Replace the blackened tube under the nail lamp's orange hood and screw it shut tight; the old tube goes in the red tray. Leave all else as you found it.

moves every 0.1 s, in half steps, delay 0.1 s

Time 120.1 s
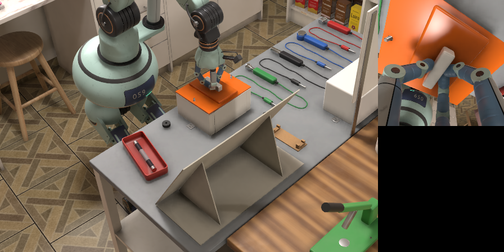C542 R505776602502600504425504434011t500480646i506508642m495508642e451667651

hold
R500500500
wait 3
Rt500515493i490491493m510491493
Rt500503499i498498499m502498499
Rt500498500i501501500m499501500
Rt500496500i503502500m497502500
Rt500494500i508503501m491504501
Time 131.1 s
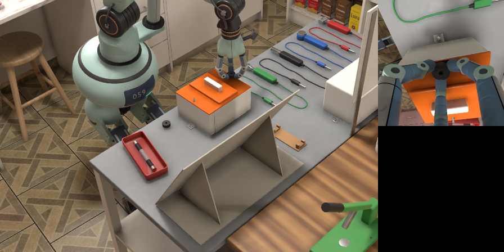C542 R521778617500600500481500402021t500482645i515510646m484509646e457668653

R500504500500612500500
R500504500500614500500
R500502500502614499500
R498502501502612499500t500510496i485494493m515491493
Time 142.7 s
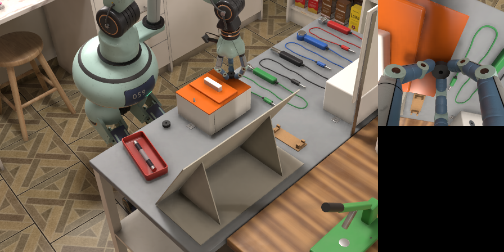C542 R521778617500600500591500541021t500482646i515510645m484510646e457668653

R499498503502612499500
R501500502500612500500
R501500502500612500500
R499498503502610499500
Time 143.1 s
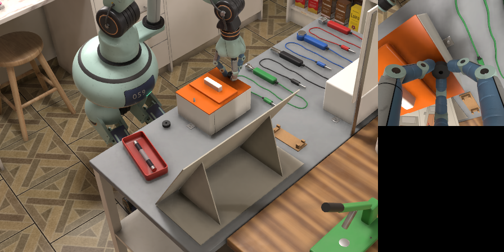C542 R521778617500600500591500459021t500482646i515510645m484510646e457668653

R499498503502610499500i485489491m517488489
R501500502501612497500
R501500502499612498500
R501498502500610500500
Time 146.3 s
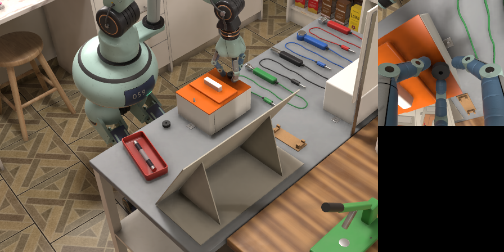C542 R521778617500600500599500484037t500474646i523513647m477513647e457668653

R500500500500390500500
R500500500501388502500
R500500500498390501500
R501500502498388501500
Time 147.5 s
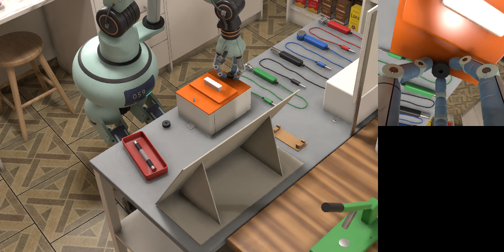C542 R521778618500600500433500574029t500478647i519511647m480511647e457668653

R500500500500496500500t500508497i491494495m509495496
Rt500509495i489493493m510494494
R500500500500508500500t500510495i488492493m511494494
R500500500500546500500t500510495i488491493
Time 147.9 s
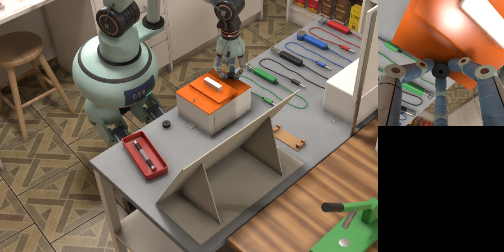C542 R521778618500600500425500566023t500480646i517511646m484509645e457668653

R500498500500588500500
R500498500500608500500t500511495i487491493m510493494
R500498500500610500500t500513494i484491491m512491493
R500498500500610500500t500514493i483490490m514490491
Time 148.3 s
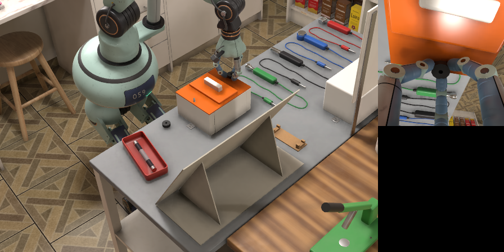C542 R521778618500600500470500595022t500481646i517510646m485509645e457668653

R498498501501612497500t500515493i482489490m515490491
R498498501501612497500
R498498501502610499500
R498498501501610502500
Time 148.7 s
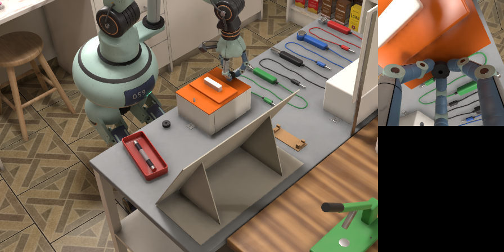C542 R521778617500600500550500586021t500481646i516510646m485509645e457668653

R498498501500610500500
R498498501502612499500
R499498503502614499500
R499498503502612499500
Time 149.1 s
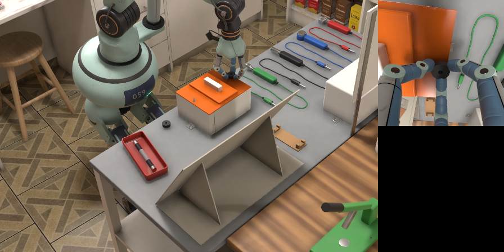C542 R521778617500600500598500521021t500481646i516510646m485509645e457668653

R499498503502610499500i484489490m515489491
R499498503502610499500
R499498503500612500500
R499498503500612500500
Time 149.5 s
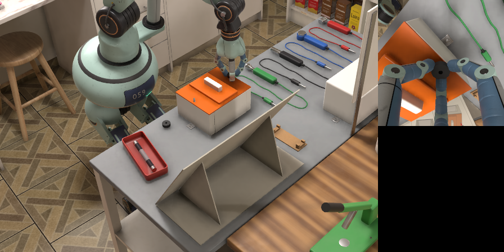C542 R521779617500600500575500434021t500481646i516510646m485509645e457669653

R500498504502612499500
R500498504501612497500
R500498504499612498500
R502498503500612500500
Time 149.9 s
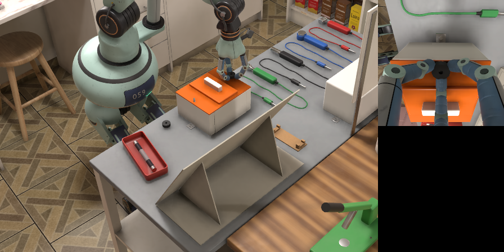C542 R521779617500600500511500401021t500481646i516511646m485509645e457668653

R501498502502612499500i484487489m515488490
R501498502501610497500
R502498503499610498500
R502498503500612500500
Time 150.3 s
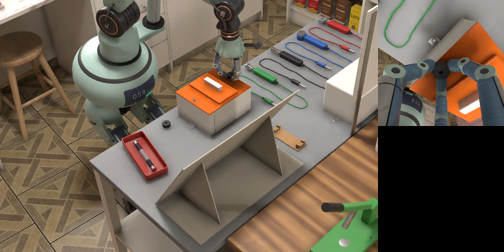C542 R521779617500600500434500425021t500481646i516510646m485510645e457668653

R503498501502610499500t500511495i487490493m511490494
R503498501502610499500t500504498i495497498m503497498
R503498501500602500500t500499500i501501500m499500500
R502498499500562500500t500497500i502502500m497501500
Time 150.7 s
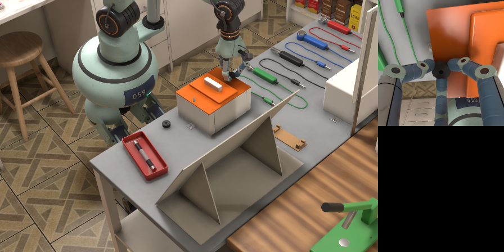C542 R521779618500600500400500499022t500481646i517510646m485510645e457668653

R500500500500514500500t500495500i503502500m496502500
R500500500500454500500t500496500
R500500500500410500500i502501500m497501500
R500500500500394500500t500498500i502501500m497501501
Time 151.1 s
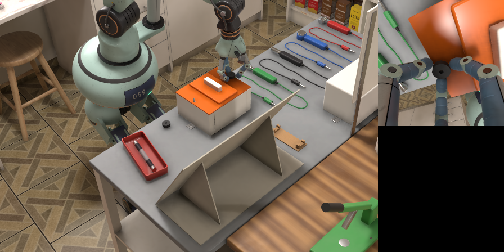C542 R521778618500600500400500502031t500476646i520513646m482512645e457668653

R500500500498390501500m497501501
R500500500498390501500i502500500m497501501
R500500500500388500500
R500500500500390500500t500499500
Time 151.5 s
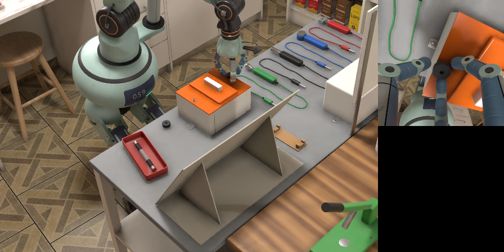C542 R521778618500600500431500428035t500475646i522513646m478513646e457668653

R500500500500390500500
R500500500500390500500
R500500500498388501500
R500500500498388501500
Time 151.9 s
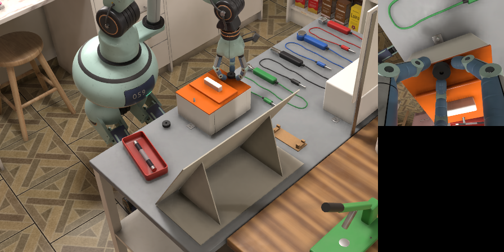C542 R521778618501600500496500400036t500474646i523513646m478513646e457668653

R500500500501390502500
R500500500501388502500
R500500500498390501500
R500500500498392501500
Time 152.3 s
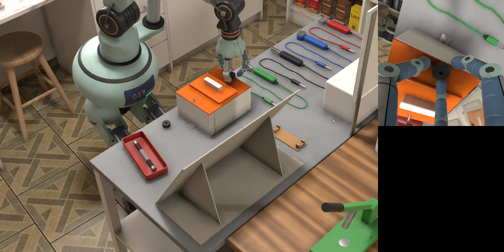C542 R521778618500600501572500431036t500474646i523513646m478513646e457668653

R500500500500390500500
R500500500500388500500
R500500500498390501500
R500500500498392501500
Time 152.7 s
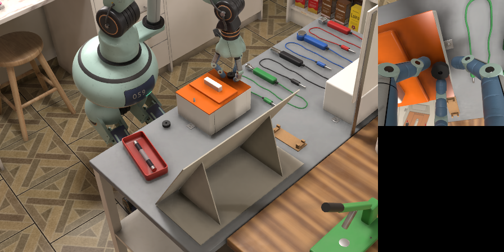C542 R521778618500600500600500507036t500474646i523513646m478513646e457668653

R500500500498390501500
R500500500498390501500
R500500500501390502500
R500500500501388502500
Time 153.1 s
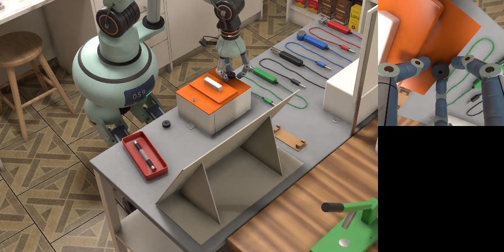C542 R521778618500600500563500578036t500474646i523513646m478513646e457668653

R500500500498388501500
R500500500498392501500
R500500500500390500500t500503500i496498500m504497500
R500500500500388500500
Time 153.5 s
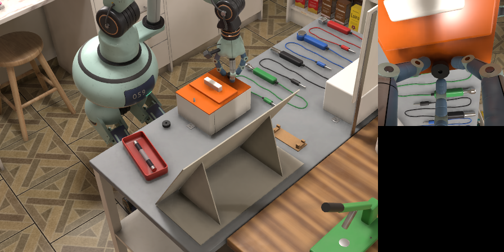C542 R521778618499600500485500599036t500474646i523513646m478513646e457668653

R500500500500396500500t500503501i496498500
R500500500500434500500t500503501i496498500m504498500
Rt500504500i496498500m503498500
Rt500501500i499499500m501500500
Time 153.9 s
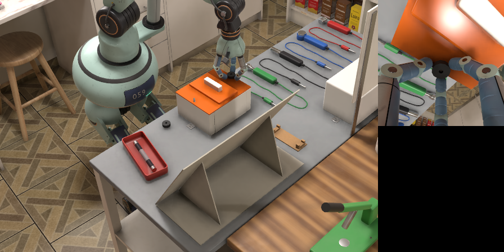C542 R521778618500600500425500566028t500477647i519511647m482510646e457669653

Rt500504498i494496497m505497497
R500500500500508500500t500509496i488493493m511494494
R500500500500542500500t500516492i479488487m519489488
R500500500499578498500t500521489i474485483m524486484
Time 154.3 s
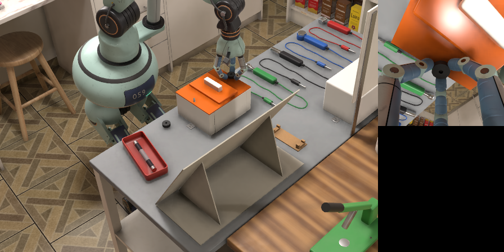C542 R521779618500600500426500567023t500479646i517510646m484509645e457668653

R500498500499594498500t500521488i473485481m525485482
R500498500500598500500t500523487i470484478m528483479
R500498500500598500500t500526485i467483475m531481476
R500498500502598499500t500527484i466483473m532480474
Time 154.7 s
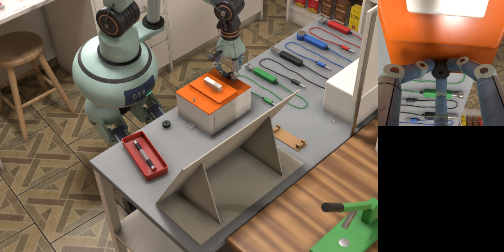C542 R521779617500600499482500598020t500481645i516508645m485509645e457668653

R500498500502600499500
R500498500500600500500
R501498502500600500500
R501498502502598499500
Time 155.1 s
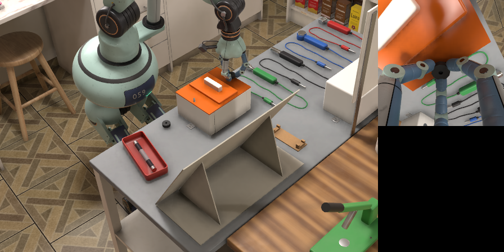C542 R521779617500600499560501580020t500481645i516508645m485509645e457669653

R500498500502600499500
R498498501500600500500
R499498503500598500500
R499498503502600499500i466484474m532480473
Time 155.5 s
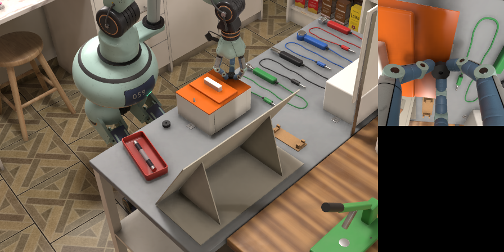C542 R521779617499600500596501526020t500481645i516508645m485509645e457669653

R498498501501600497500
R498498501500596500500
R501498502500584500500
R501498502502570499500
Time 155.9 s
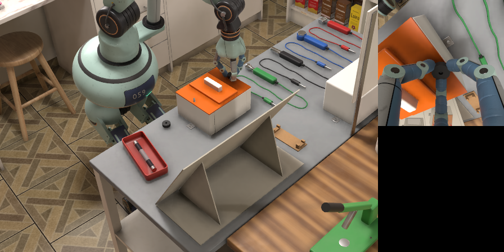C542 R521779617500600500589500455020t500482645i516509645m485509645e457669653

R499498503501564497500
R501498502500562500500i465485474m532479473
R501498502500562500500
R501498502502562499500
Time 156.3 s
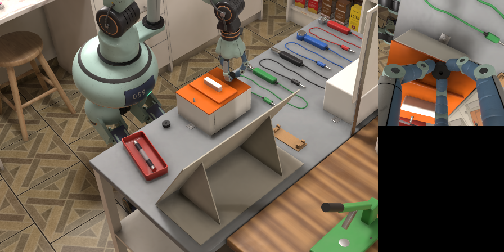C542 R521779617500600500557500418020t500482645i516508645m486510645e457669652

R501498502501562497500
R501498502500560500500i463487473m531476473
R501498502500546500500
R501498502500530500500t500524485i461490472m529473472
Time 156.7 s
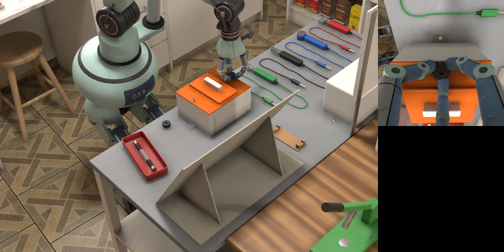C542 R521779617500600500510500401020t500483645i517506645m487513645e457669653

R501496502499524498500
R500500500500498500500
Ri461491472m528472471
hold
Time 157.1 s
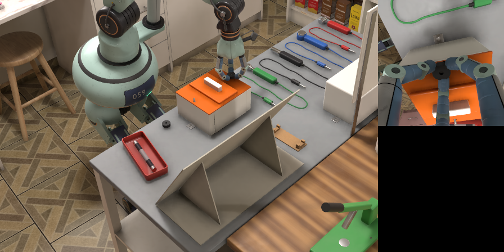C542 R521779617500600500502500400020t500483644i517506645m487513645e457669653

R500500500500502500500i461492473m528472473
hold
Rt500522487i463489474m529476474
Rt500510495i483494492m514488492
Rt500499500i501499500m500500501
Rt500498500i502501500m498501500
Rt500496500i503502500m496502500
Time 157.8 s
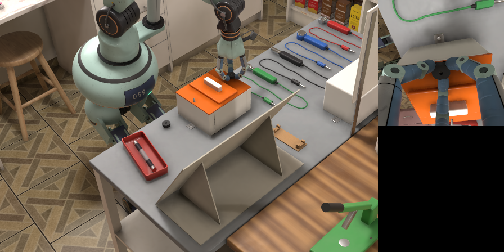C542 R521779617500600500504500400023t500481645i519507646m486513646e457669653

hold
Ri502502500m497501500
hold
R500500500i503502500m497501500
R498484501500498500500t500495501i506506501m494501501
